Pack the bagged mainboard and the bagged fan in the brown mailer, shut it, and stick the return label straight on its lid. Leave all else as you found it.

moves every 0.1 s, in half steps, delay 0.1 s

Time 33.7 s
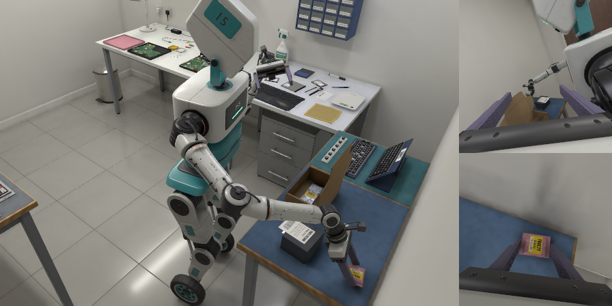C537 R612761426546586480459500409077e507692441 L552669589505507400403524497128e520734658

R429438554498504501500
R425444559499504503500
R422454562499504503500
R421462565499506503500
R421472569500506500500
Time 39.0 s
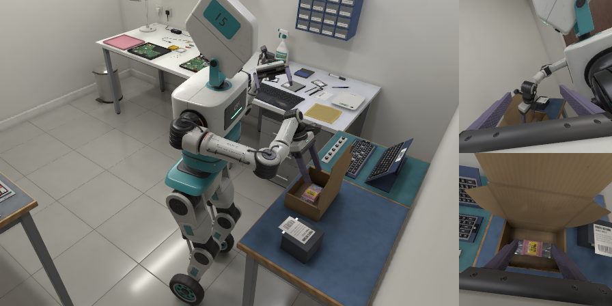C537 R589738522539587469438499422089e529683476 L550669588501507400403524501128e520734659

R496496500 B476501472
hold
hold
hold
hold
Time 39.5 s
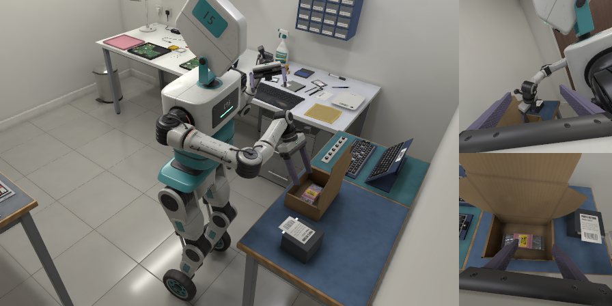C537 R581737519537587467434500425089e519683476 L545669588496507400403524505128e519734659

hold
hold
hold
hold
R500496496500498500460 L504504498
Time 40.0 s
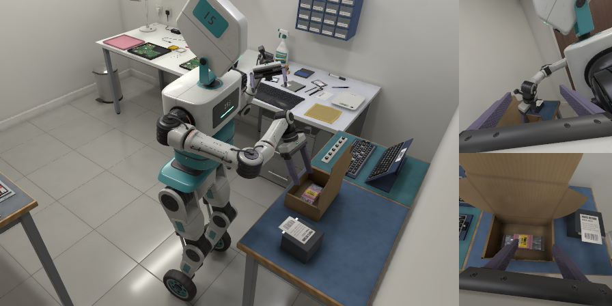C537 R581737519537587467434499425089e519683476 L545669588496507400403525505128e519734659

R496476471497482499460 L527520483505506497500
R493456440497464499460 L553538467510512497460
R491444419496452500500 L569548456515514494460
R489440411494446501500 L579552453519514492460
R490442410491444500460 L585552455521512493500
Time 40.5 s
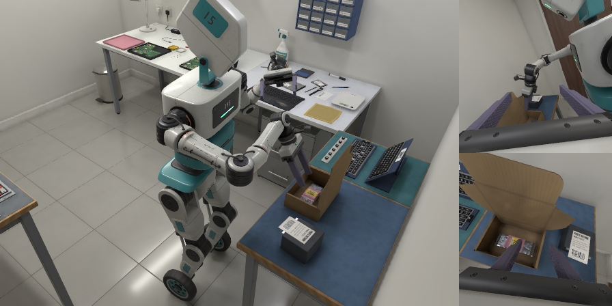C537 R580727506546585476458497409062e511678461 L557677580487515402405527516120e525731661

R493448411489442501479 L586548454525510491460
R496456416489442501500 L589544455527510488460
R500464423490444503500 L590540456529510487460
R503472437491450505500 L580532464528506489460e577398520
R505480454494456506500 L571524471527502490500e564406509
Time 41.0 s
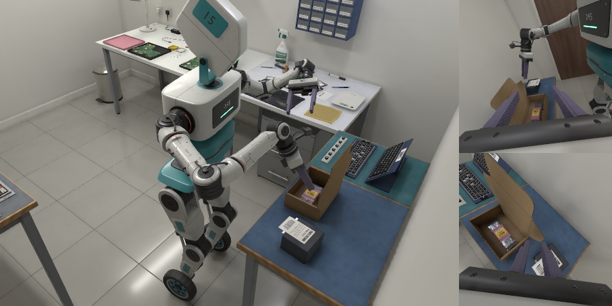C537 R578714482553585497514488402030e485672439 L581690567478542412411529536067e552707667

R505486463496460505500 L565520477524500489463e561432483
R508492468497460506500 L563514478526500489500e565462456
R511498474499458507500 L562512476526502489500
R513502482502454508500 L564512475527502490500
R514512488504450512500 L567514473530500488500
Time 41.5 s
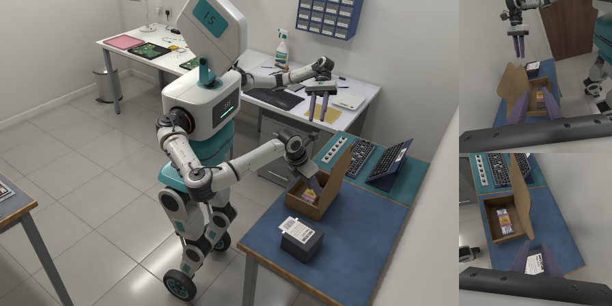C537 R581712474545588516552489415030e483672438 L598694561480563425415527545030e569696655

R515520494508446511500 L569512472534498487500
R515528503510446510500 L570512469536498487500
R512526505508458507500 L568514470537500489500e546444416
R506514503504480503500 L564514470536500490500e535432429
R500504500 L560516472536498490500e527428431
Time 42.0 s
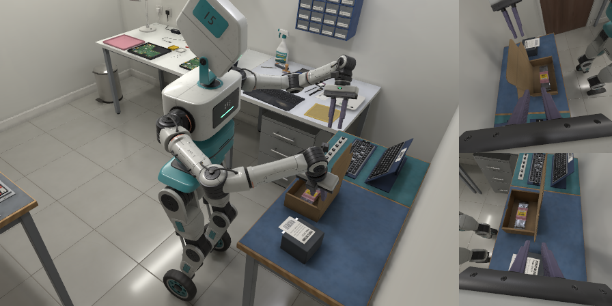C537 R584718474527589537580500440030e492675443 L615698554486584448417520553030e581687636

L557522472536498490500e521430425
Re499498498 L555530468536500490500e514440415
L551538468536500490500
L544548467536500492500
L536556469533502494500
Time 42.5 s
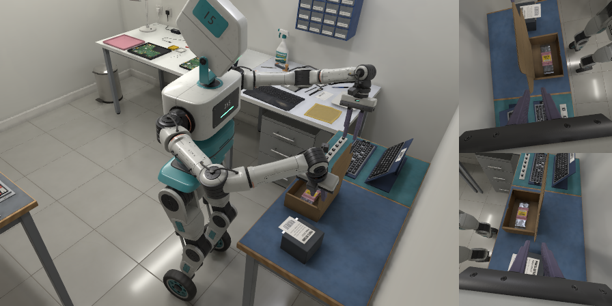C537 R584718474527589536580500441030e492675443 L630707545494598483419505558030e586668607

L525550475525502496500
L511528487512502498500
hold
L500502500499500498500
hold
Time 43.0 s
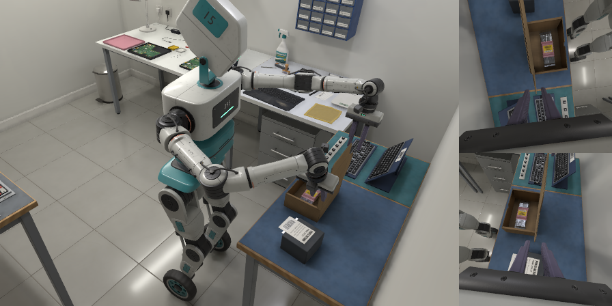C537 R584718474527589536580500441030e492675443 L633713542496600495419500559030e584666596

hold
hold
R505518509 L499514498
R509538518 L496526497
R513550520 L496534497
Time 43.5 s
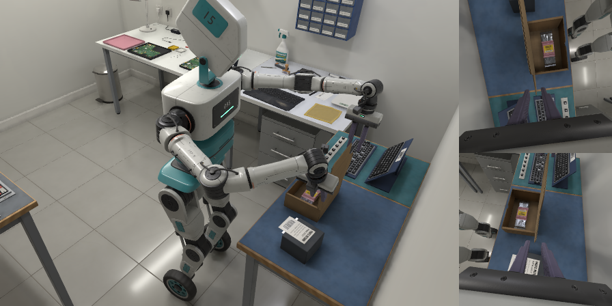C537 R585722476527589536580500441030e493677444 L633716542496600495419500559030e584668597

R515548519 L498536496
R513548520 L498536496
R513546520 L499536498
R514544517 L499532498
R513538516 L497526499
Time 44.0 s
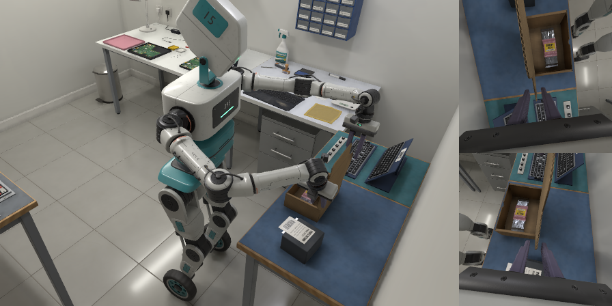C537 R588733481527589536580500441030e495682446 L633725541496600494419500559030e585672598

R506524508 L499514498
R501506502 L500504500
hold
R500500500500500500470 L500500500500500500470
hold
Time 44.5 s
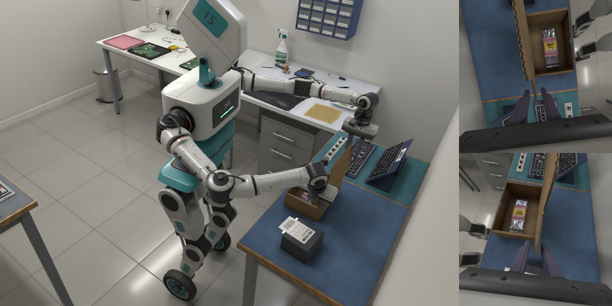C537 R589737482527589536580500441030e497684448 L632727541496600494419500559030e585674599

hold
hold
hold
hold
hold
R496498502500510500500 L496500502500488500500
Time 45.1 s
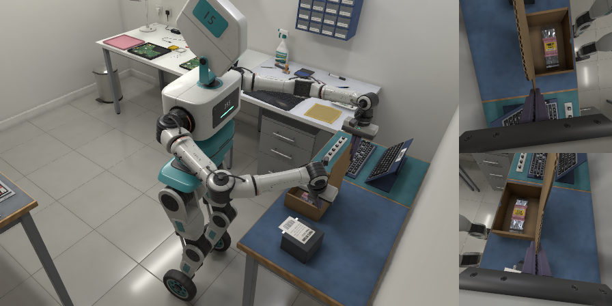C537 R589738482527589536580500441002e497684448 L632727541496600494419500559002e585674598

R492498506500524500500 L491500505500476500500
R491500509500532500500 L488500507500468500500
R490500510501534502500 L488500507500466500500
R490500512501536502500 L487500505500464500500
R492500511501538502500 L486500503500462500500
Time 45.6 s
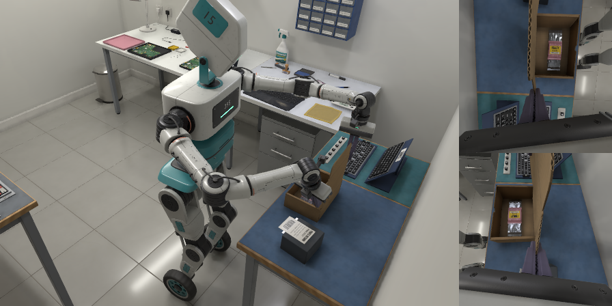C537 R587738484535589529563500423002e491684443 L630727542498600493407500538002e586677604

R493500513501538502500 L486500503500462500500
R493498513501538502500 L486500503500462500500
R494500514501538502500 L485500501500462500500
R496500514501536502500 L487500500500462500500
R496500514501536502500 L486500499500464500500
